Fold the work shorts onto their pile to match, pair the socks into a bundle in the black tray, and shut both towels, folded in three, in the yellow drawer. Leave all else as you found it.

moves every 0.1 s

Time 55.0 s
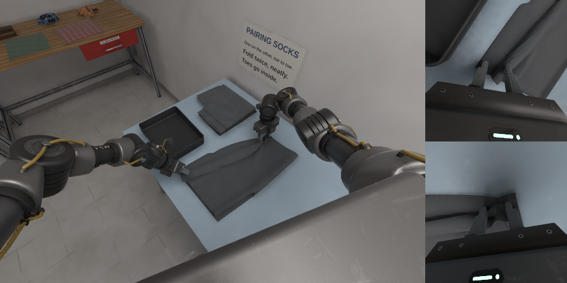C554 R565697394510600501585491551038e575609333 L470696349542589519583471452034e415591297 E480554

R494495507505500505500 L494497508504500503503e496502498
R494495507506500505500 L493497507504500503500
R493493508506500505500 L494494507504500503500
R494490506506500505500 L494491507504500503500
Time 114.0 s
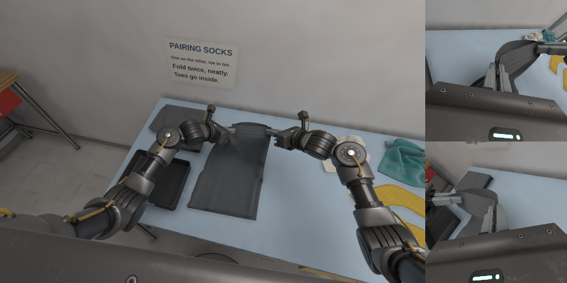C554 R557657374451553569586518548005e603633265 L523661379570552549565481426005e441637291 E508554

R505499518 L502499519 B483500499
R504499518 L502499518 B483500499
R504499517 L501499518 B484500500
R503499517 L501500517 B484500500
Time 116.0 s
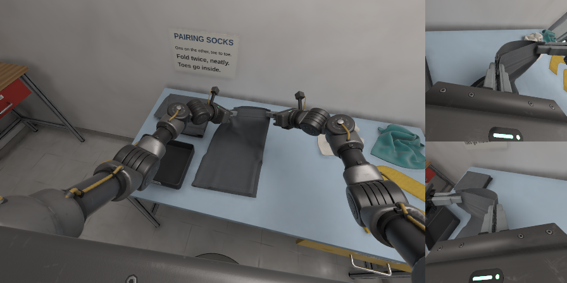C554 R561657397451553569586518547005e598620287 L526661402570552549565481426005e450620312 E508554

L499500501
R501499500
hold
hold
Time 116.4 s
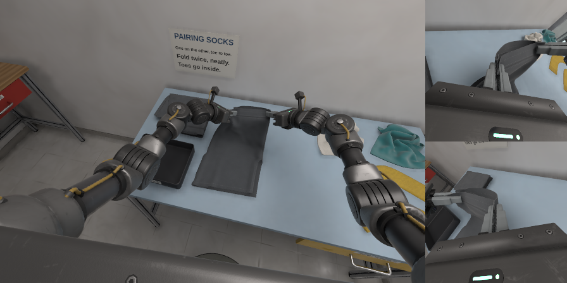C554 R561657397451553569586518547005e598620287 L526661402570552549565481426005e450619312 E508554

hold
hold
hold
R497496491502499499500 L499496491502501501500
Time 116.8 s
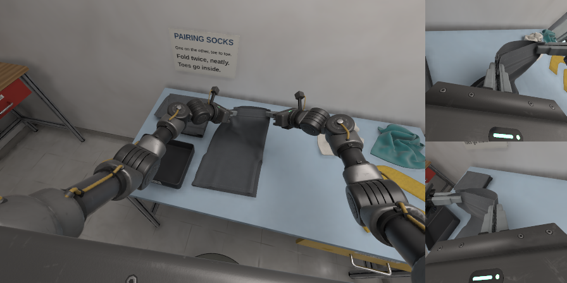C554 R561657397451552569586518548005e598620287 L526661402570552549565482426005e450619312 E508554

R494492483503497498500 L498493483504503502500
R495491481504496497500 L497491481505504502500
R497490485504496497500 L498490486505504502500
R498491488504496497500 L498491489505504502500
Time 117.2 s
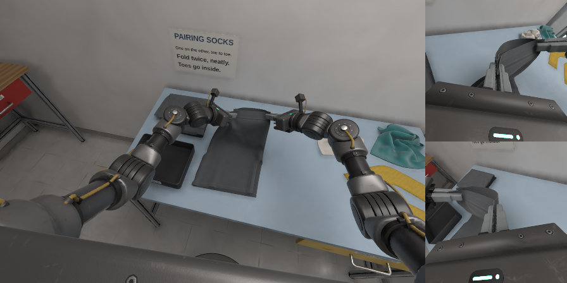C554 R559654391450551570585512552005e601623281 L525657397571551549562488423005e446625307 E508554

R498492489504496496500 L498493489505504502500
R498492488505495496500 L498492488506504502500
R498491486505495495500 L497492486506505503500
R497491483505495495500 L497491484507506503500
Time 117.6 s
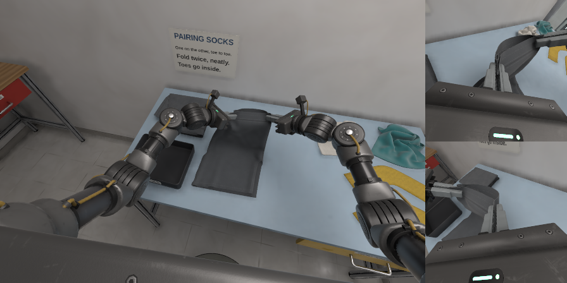C554 R558650385448550570581503558005e603625277 L524654391572549548557497418005e442628304 E508554

R497491482506494494500 L497491482507506504500
R497493480507493494500 L497493482508506504500
R497494479507493493500 L496494481509507504500
R497497478508493493500 L496498479510508504500
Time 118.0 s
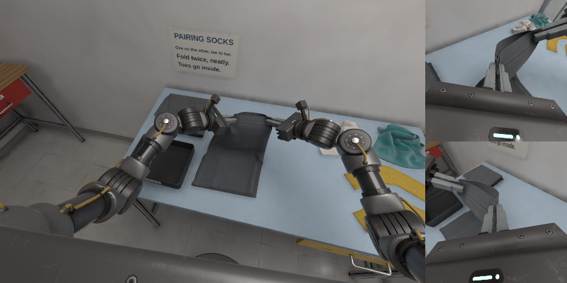C554 R557648378447548570576492564005e607627271 L523652384574548547550508414005e437631300 E508554

R497499477508492492500 L495499478510508505500
R496500477507490492500 L495500478510509506500
R497499478507489491500 L495499479510511506500
R498502478507488491500 L496501480509512506500
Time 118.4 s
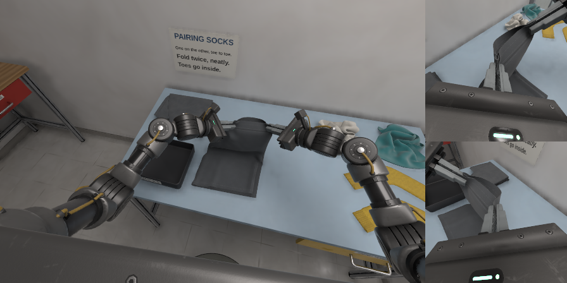C554 R555648369442547567564475573005e612628265 L522651374577547544536525410005e431633297 E508554

R498505477507488490500 L495504479509512507500
R498508477507487490500 L495508478510513507500
R497511476507486489500 L494511477511513508500
R498514475508486489500 L494514477511514508500
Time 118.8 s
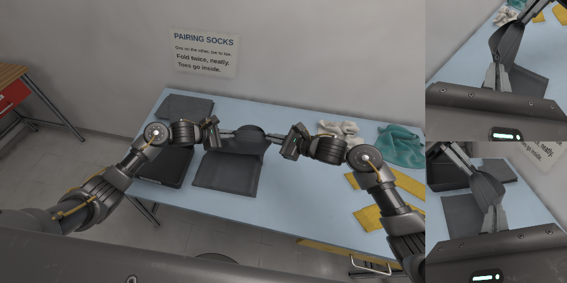C554 R553651359437549560545460580005e616627260 L520654365579549536516541410005e425634295 E508554

R497516474508486489500 L494515476511514508500
R498519473508486489500 L493518476511514508500
R497521473508486488500 L494520475511514508500
R498523474508486488500 L494521476511514508500
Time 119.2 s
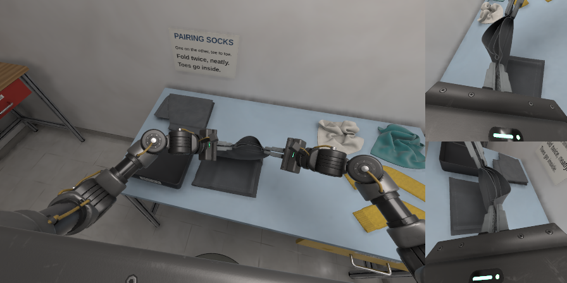C554 R551658350434552554525447581005e620627255 L519661356581552529497553415005e419634293 E508554

R498525473508486488500 L493523476511514509500
R498525474508487489500 L493523476511513508500
R498526474508487489500 L494524476511513507500
R498527475508488490500 L494525477511512507500
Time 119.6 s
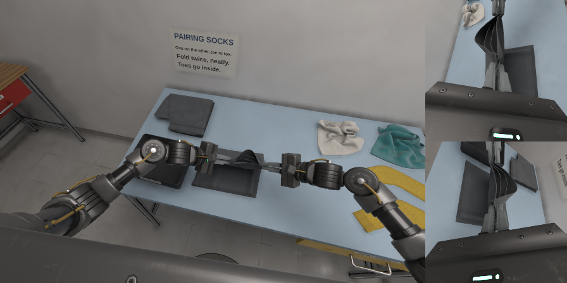C554 R550668339432556548501436577005e622627250 L517670346580556522475564427005e415634290 E508554

R498526476508489491500 L494525479511511507500
R498526477508490491500 L494525480511510506500
R499525479508490491500 L494524481510510505500
R499526479507490492500 L494524482509509505500
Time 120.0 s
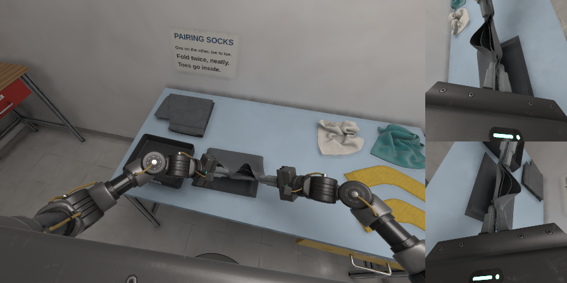C554 R548679329432559544480428566005e622629244 L516681337579559518459572444005e412636286 E508554

R499524481506491492500 L495522483509509505500
R499524481506492492500 L495522484509508505500
R500522484506493493500 L495520485508507505500
R500521484505493494500 L495520486507507505500
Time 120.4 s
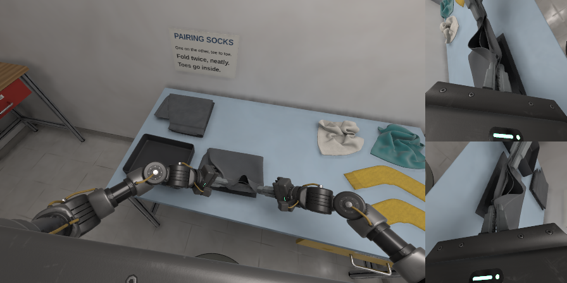C554 R547687323432561541468425558005e622630241 L515688331577561516450575456005e411637283 E508554

R500520485505494494500 L495519487507507504500
R500519487505494494500 L495518488506506504500
R501518488504494494500 L496516490506505503500
R501516488504495495500 L496514490505505503500
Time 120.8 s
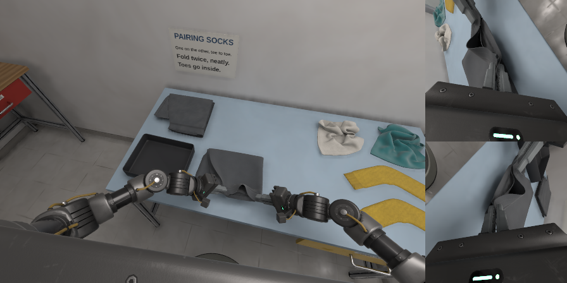C554 R546695317433564538456424549005e621631239 L514696325576563514443576469005e410638281 E508554

R501515489504496495500 L496514491505505503500
R501514490503496495500 L496513492505504503500
R501513491503496495500 L496513492504504503500
R501513491503496496500 L496512493504504503500
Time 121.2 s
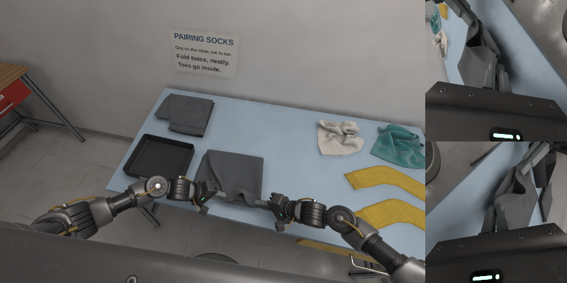C554 R545700313434565538449425542005e620632237 L513701321575565513438575477005e410638279 E508554

R501512492503497496500 L497511493504504503500
R501511492503497496500 L497510493504503503500
R501511492502497497500 L497509495503503503500
R502507495501498498500 L497507497502502502500
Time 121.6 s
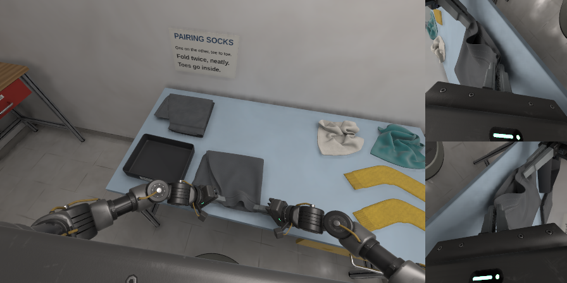C554 R544705310435566537445425537005e619632236 L512704319574567513435575484005e410639278 E508554

hold
hold
R502501500
hold
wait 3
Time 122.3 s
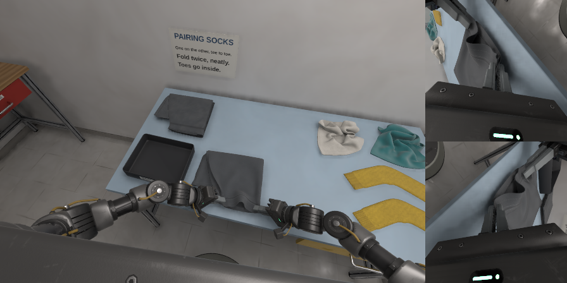C554 R544705310435566537445425536005e619632236 L512705318574567513435575484005e410639278 E508554

R502501500500500499510 L498501501500500501510
R502501500500500499515 L499501500500500501514
hold
R501500500
hold
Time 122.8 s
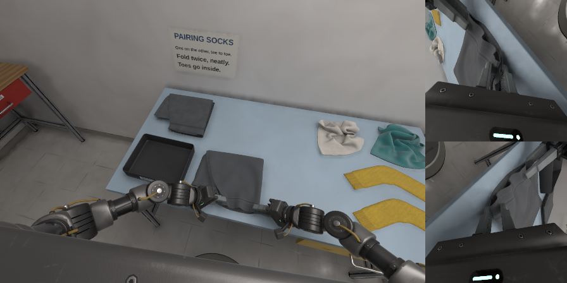C554 R545705310435567537444426536020e619632236 L512705318573567513435574484019e410639278 E508554

hold
R500500500 L499500501
R501500500
R503500500500500500503 L497499501500500500503
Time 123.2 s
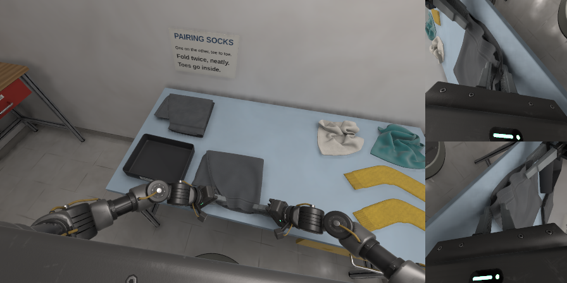C554 R545705310435567537444426536020e620632236 L512705318573567513435574484019e410639278 E508554

R505500499 L496499501
R507499499 L493499501
R508499498 L491499501
R510498498 L489498501500500500497
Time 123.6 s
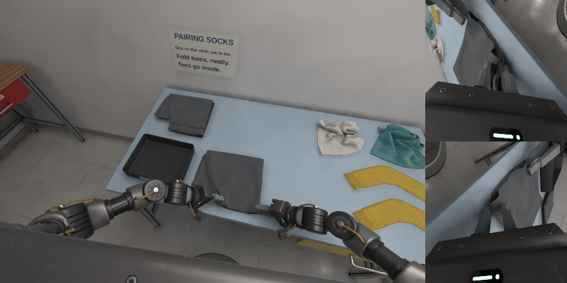C554 R548705309435567537444426536023e621631235 L509705319573567513435574484022e408638278 E508554

R511498498 L489498502
R513496498 L487497502
R514495498 L486495503500500500503
R515493498 L485492502500500500504
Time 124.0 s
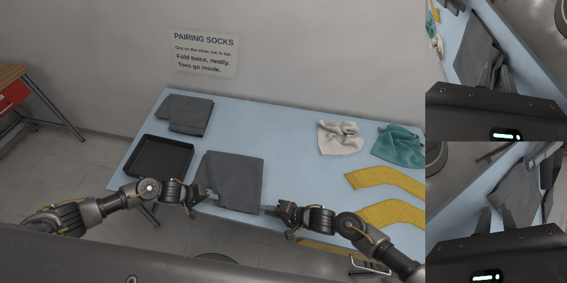C554 R553703308435567537444426536023e624629234 L504703320573567513435574485025e404636278 E508554

R514490497500500500505 L486490502500500500508
R513485497 L486486502
R512482497500500500508 L488482502500500499510
R511477498 L489477502
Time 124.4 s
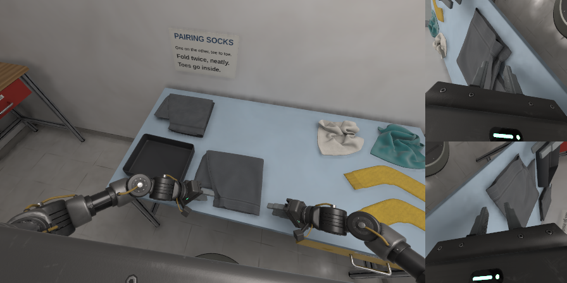C554 R558698307435567537444426537034e630625232 L499698321573567513435574484033e398633279 E508554

R510474498500500500506 L491474501500500500506
R507473499 L493473502
R505476499500500500504 L494476501500500500504
R503480500 L497480501
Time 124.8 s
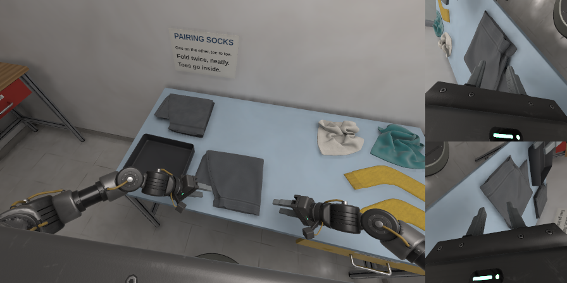C554 R561686307436567537444426537044e635619231 L495686321573567513435574484043e392630280 E508554

R501485500 L498485500
R501492500
L500497500
hold
hold
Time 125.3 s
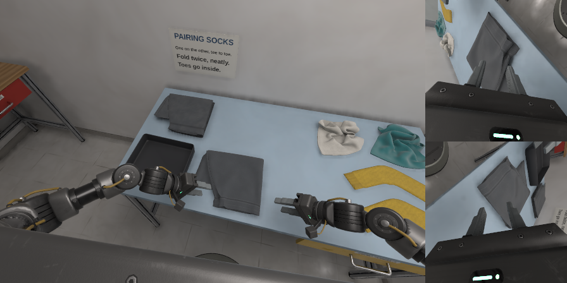C554 R562684307436567537444426537044e637617230 L495684321573567513435574484043e391628281 E508554

hold
hold
hold
R499500499
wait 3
B500500502
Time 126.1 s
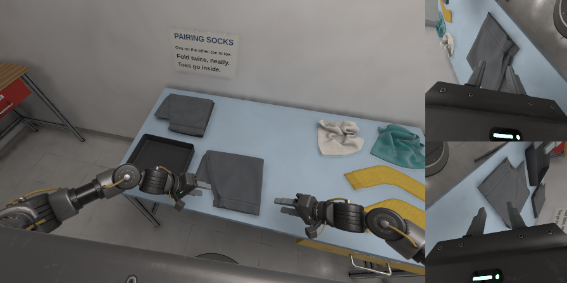C554 R562684307436567537444426537044e637617230 L495684321573567513435574484043e391628281 E508554

B501500509
B501500520
B502500532
B503500541
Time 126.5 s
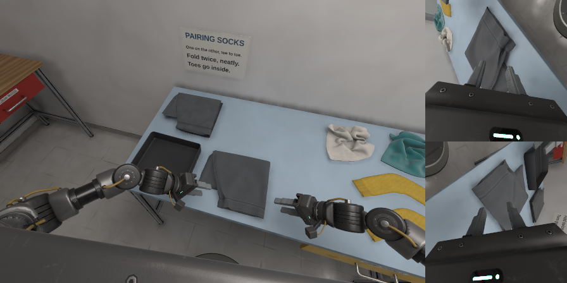C554 R561684307436567537444426537044e637617230 L495684321573567513435574484043e390628281 E508554

L498500500 B504500551
R499500501 B505500560
B505500567
B506500574
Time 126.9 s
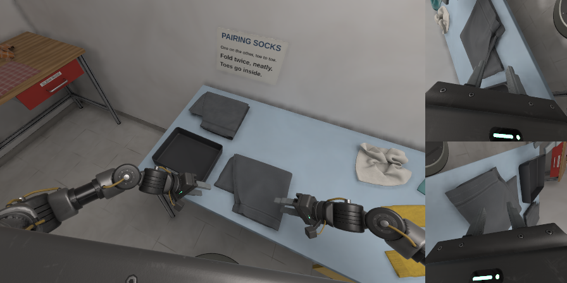C554 R561684307436567537444426537044e637617226 L495684321573567513435574484043e392628283 E508554

L499500500 B506500578
R499499500 B506500581
B506501585
R499500500 B506501586
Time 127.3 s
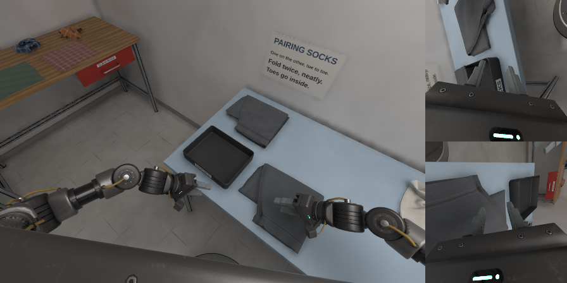C554 R561683307436567537444426537044e637617226 L495684321573567513435574484043e392628284 E508554

B506501585
B506501583
B506501579
B506500573
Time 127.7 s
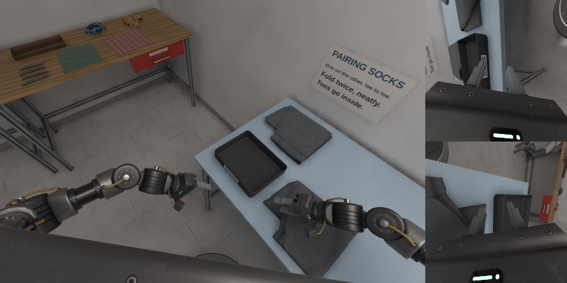C554 R561684307436567537444426537044e637617231 L495684321573567513435574484043e390628281 E508554

B505500567
B505500560
R501499499 B504500553
B503500542
